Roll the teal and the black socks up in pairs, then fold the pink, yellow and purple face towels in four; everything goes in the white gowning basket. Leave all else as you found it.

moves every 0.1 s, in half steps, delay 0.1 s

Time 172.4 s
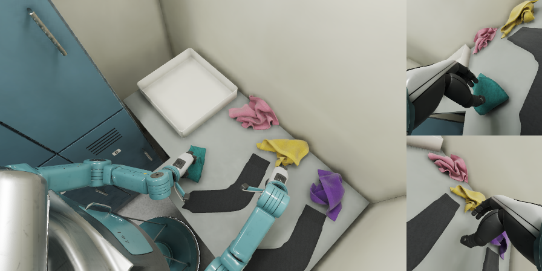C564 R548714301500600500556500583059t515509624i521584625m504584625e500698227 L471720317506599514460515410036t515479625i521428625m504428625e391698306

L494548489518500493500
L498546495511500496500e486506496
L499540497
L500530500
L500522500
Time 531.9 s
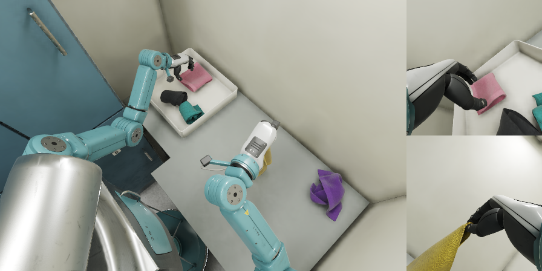C564 R534642318545571555545429555000t518536625i521551626m507549627e535669229 L464706423509599510433513427052t515487624i521420625m504419625e416688342

hold
hold
hold
hold
hold
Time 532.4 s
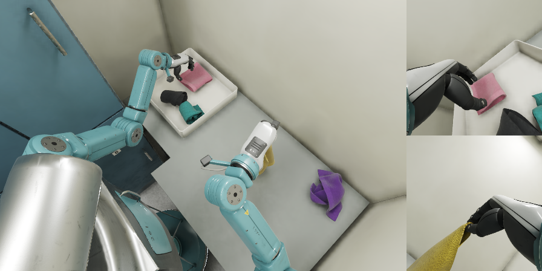C564 R534642318545571555545429555000t518536625i521551626m507549627e535669229 L464706423509599510433513427052t515487624i521420625m504419625e416688342

hold
hold
hold
hold
hold
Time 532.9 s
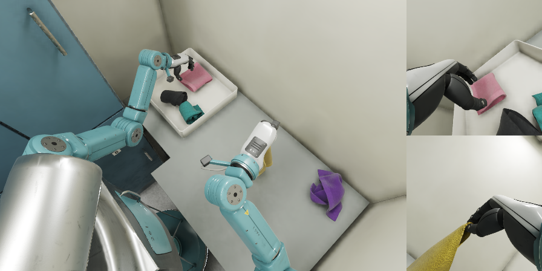C564 R534642318545571555545429555000t518536625i521551626m507549627e535669229 L464706423509599510433513427052t515487624i521420625m504419625e416688342

hold
hold
hold
hold
hold
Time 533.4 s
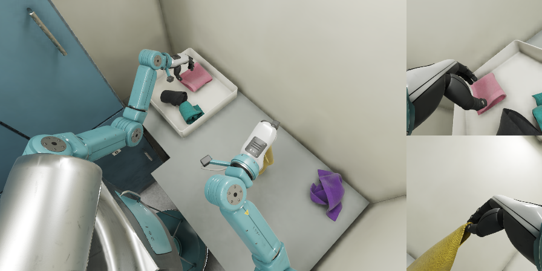C564 R534642318545571555545429555000t518536625i521551626m507549627e535669229 L464706423509599510433513427052t515487624i521420625m504419625e416688342

hold
hold
hold
hold
hold
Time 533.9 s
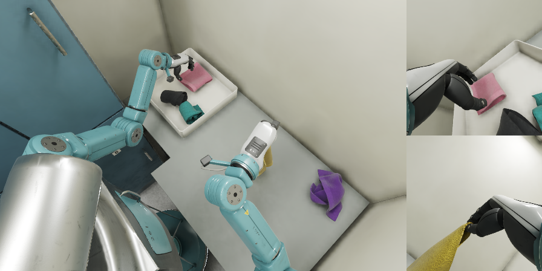C564 R534642318545571555545429555000t518536625i521551626m507549627e535669229 L464706423509599510433513427052t515487624i521420625m504419625e416688342

hold
hold
hold
hold
hold
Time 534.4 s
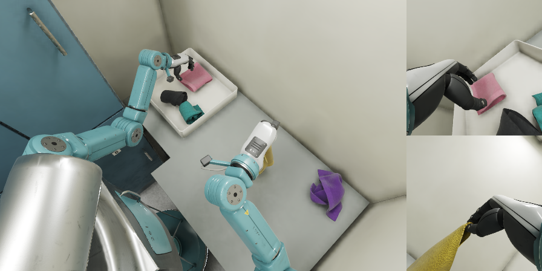C564 R534642318545571555545429555000t518536625i521551626m507549627e535669229 L464706423509599510433513427052t515487624i521420625m504419625e416688342

hold
hold
hold
hold
hold
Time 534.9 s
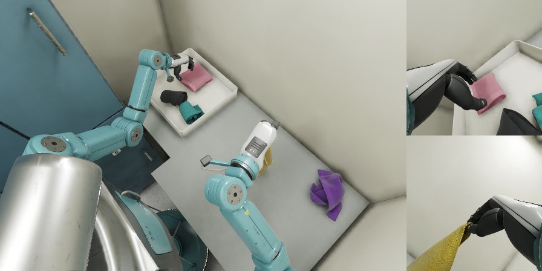C564 R534642318545571555545429555000t518536625i521551626m507549627e535669229 L464706423509599510433513427052t515487624i521420625m504419625e416688342

hold
hold
hold
hold
hold
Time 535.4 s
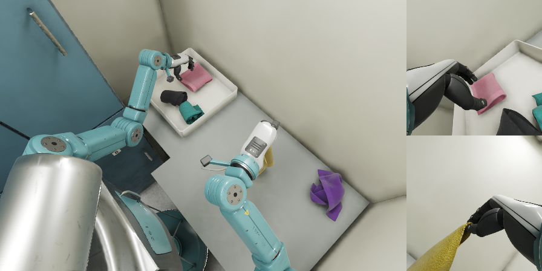C564 R534642318545571555545429555000t518536625i521551626m507549627e535669229 L464706423509599510433513427052t515487624i521420625m504419625e416688342

hold
hold
hold
hold
hold
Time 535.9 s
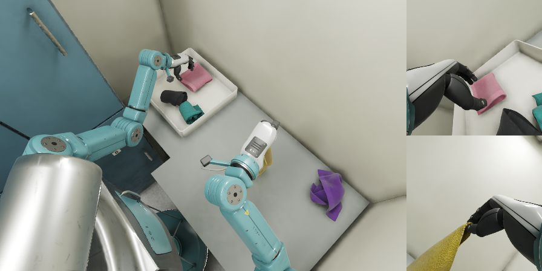C564 R534642318545571555545429555000t518536625i521551626m507549627e535669229 L464706423509599510433513427052t515487624i521420625m504419625e416688342

Re494508504
Re473532517
Re449554528
R499500502e435560535
Re427556536
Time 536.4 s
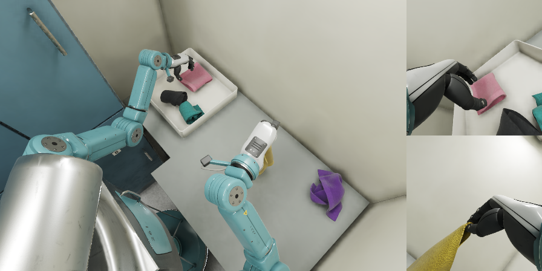C564 R534642318545571555545429555000t518536625i521551626m507549627e529675232 L465706423509599510433513427052t515487624i521420625m504419625e416688342

R500500500e422550538
Re418544538
Re412536540
Re419526536
R500500500
